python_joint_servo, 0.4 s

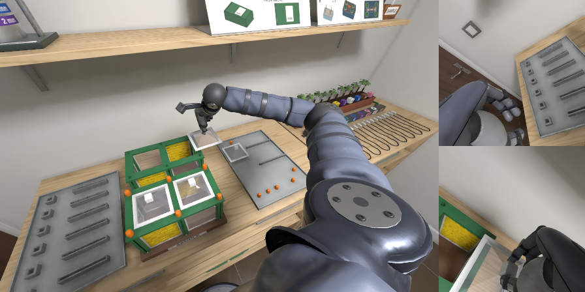R joints 72 63 -69 107 52 -77 58, 578 -331 277, 1 0 -100, 97 -25 1, 7, tips 15 31 124, 15 61 125, 6 45 64, -10 42 56, -22 41 51. L joints 63 96 -50 131 78 -69 40, 420 370 351, 0 0 -100, -100 0 0, 18, tips 15 -30 124, 24 -63 125, 6 -64 126, -10 -40 66, -22 -39 59. Torso joints 838. Base. Head -38 44. Camera 115 -51 693, 57 -45 -69, -62 -78 0
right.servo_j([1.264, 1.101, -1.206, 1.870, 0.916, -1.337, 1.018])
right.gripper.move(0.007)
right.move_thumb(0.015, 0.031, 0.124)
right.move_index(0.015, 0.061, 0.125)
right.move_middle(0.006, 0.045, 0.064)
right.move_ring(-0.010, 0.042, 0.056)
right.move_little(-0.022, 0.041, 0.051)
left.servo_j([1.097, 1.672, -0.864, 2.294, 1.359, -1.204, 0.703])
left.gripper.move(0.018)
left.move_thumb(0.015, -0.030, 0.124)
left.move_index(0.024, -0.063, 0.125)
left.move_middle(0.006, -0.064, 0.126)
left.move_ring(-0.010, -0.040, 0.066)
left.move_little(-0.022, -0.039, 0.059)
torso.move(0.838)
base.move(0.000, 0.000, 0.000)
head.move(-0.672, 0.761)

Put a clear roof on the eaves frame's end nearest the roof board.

right.servo_j([1.308, 0.869, -1.258, 1.758, 0.833, -1.401, 1.114])
right.gripper.move(0.000)
right.move_thumb(0.019, 0.063, 0.109)
right.move_index(0.021, 0.030, 0.109)
right.move_little(-0.021, 0.041, 0.051)
left.servo_j([1.099, 1.671, -0.862, 2.293, 1.362, -1.207, 0.702])
left.move_middle(0.006, -0.065, 0.125)
left.move_ring(-0.010, -0.041, 0.065)
left.move_little(-0.021, -0.039, 0.059)
torso.move(0.837)
head.move(-0.670, 0.762)
